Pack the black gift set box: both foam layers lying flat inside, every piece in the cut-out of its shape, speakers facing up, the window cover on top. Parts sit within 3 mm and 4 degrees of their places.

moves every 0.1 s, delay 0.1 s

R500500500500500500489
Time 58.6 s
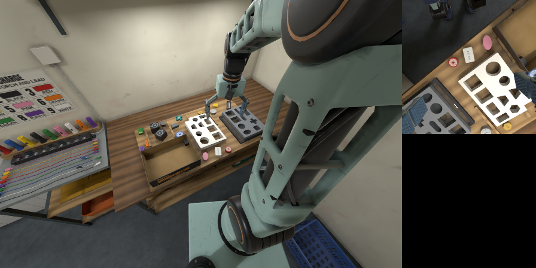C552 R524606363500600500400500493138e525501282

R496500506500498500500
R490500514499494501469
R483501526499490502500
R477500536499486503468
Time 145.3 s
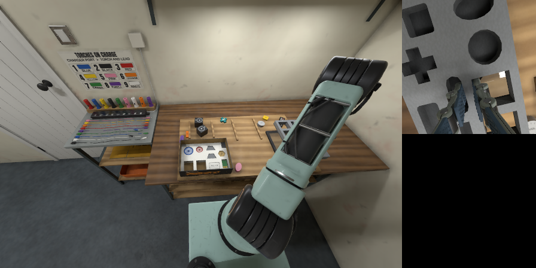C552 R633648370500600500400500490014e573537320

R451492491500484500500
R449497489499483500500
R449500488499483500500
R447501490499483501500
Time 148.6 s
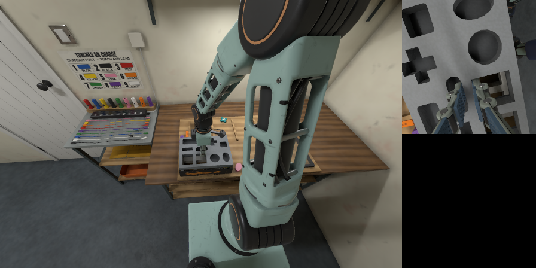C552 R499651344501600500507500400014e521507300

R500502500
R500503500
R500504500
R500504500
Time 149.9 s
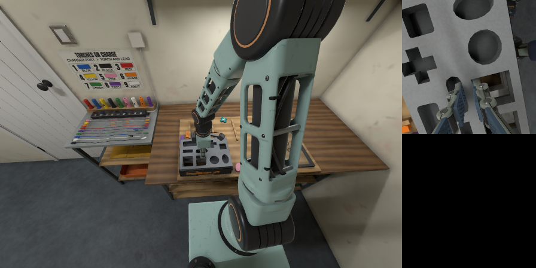C552 R500658344501600500507500400014e519511307

R500511500
R499507500
R500503500
hold
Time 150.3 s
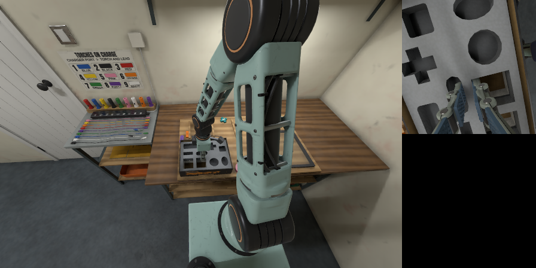C552 R500662344501600500507500400014e518513310

hold
hold
R500500500500500500510
R500500500500500500508
hold
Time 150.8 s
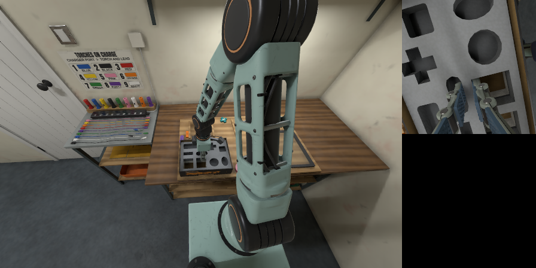C552 R500662344501600500507500400019e518513310

hold
R500498500
R500489500
R501478500
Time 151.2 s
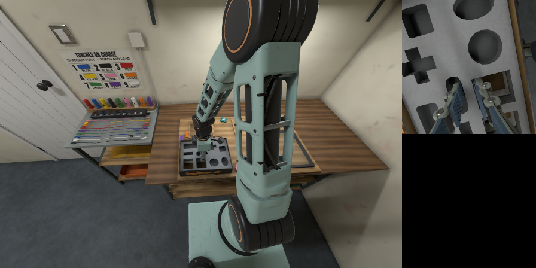C552 R500661344501600500507500400022e519512308

R507467504
R515463510500501500505
R528473519500502500500
R538489526500502500507
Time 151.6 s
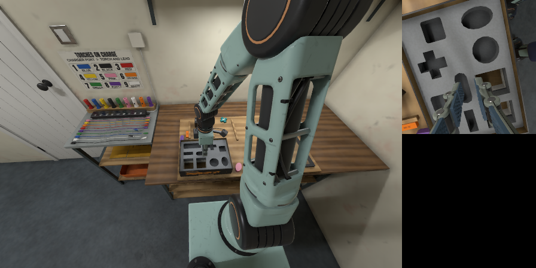C552 R504647347501600501506501400028e525506298

R543498530499502500500
R543500530499502500503
R543500530500502500500e514508515
R543500530501502500504
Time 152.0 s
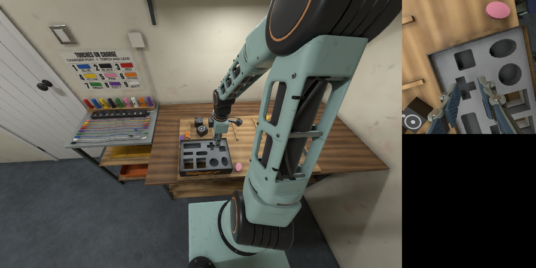C552 R523646359500600499503499400035e533509304

R543500530501502499500
R543500529500503499503
R544500530500503499500
R544500530501502500504
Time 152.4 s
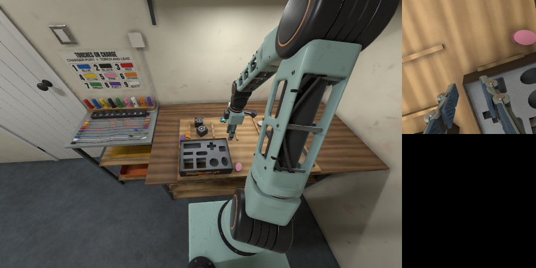C552 R543646372500600499499499400042e541514312

R542500529501502500500
R543500530501502499503
R542501530501502499500
R543501529501503500504
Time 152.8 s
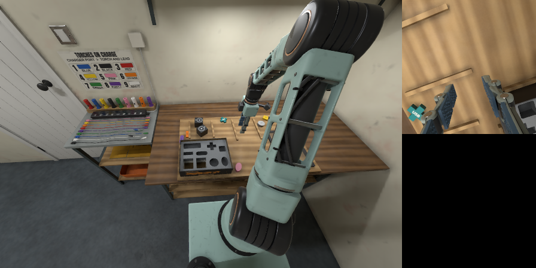C552 R562646385500600500496500400050e550522319

R543500529
R543500530500502499503
R544500530500503499500
R543500530501503499504
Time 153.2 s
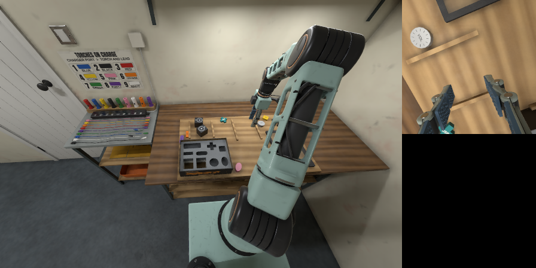C552 R581646398500600499492499400057e559534327

R543501529
R541504529501502500500
R535517525501502500500
R526531518
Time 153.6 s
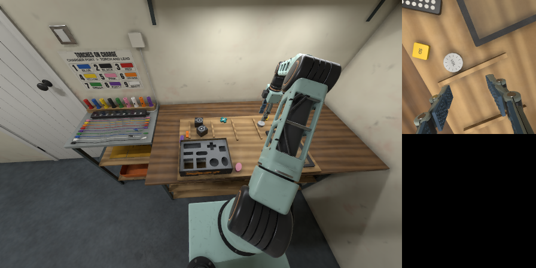C552 R600647410500600499489499401061e567553335

R514534510501501499500
R504530504501501499503
R500521502
R499513500
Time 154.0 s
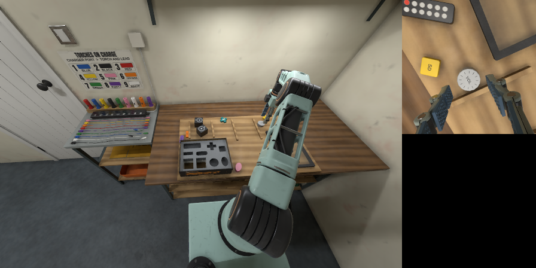C552 R605661414500600499488499401063e569564339

R500505500
R500501500
hold
hold
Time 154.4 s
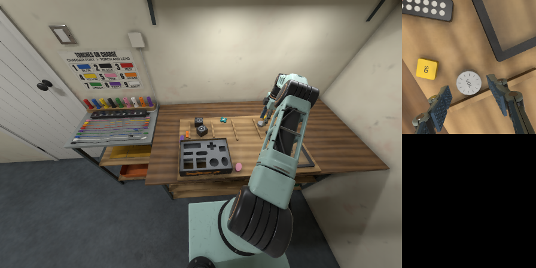C552 R605663414501600500488500401064e569564339

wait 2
R500508500500501500500
R500515500500502500500
R500515500
R500510500
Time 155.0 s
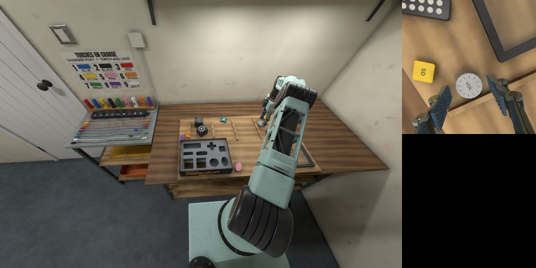C552 R605668414500600500486500401065e570567339

R500505500
hold
hold
R500500500500500500474
R500500500
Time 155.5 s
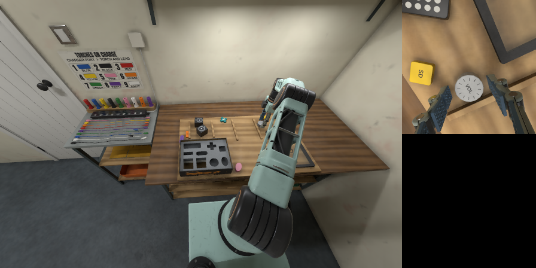C552 R605669414501600500486500401064e570568340

hold
hold
hold
hold
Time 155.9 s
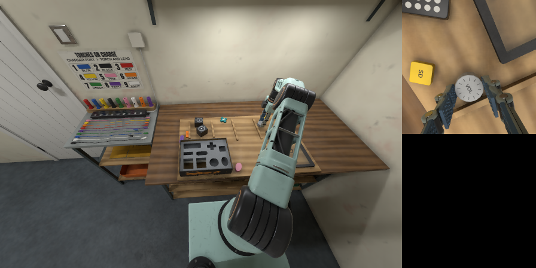C552 R605669414501600500486500401046e570568340

hold
hold
R500489500
R500475500
R500460500
